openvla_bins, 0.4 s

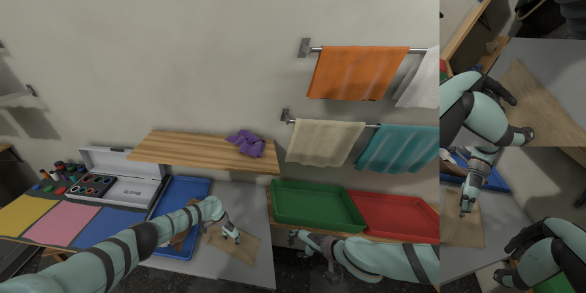R 262 351 549, -20 79 59, -41 -61 68, 24, tips 13 21 104, 18 58 105, 3 58 105. L 50 414 700, 0 81 59, -90 -25 35, 23, tips 13 -15 104, 13 -64 105, 6 -37 62. Base. Head 9 36. Camera 770, 0 -81 -59

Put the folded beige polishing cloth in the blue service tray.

128 128 128 128 128 128 77 128 128 128 128 128 128 128 128 128 128 132 130 128 128 128 89 128 128 128 128 128 128 128 128 129 128 128 128 128 128
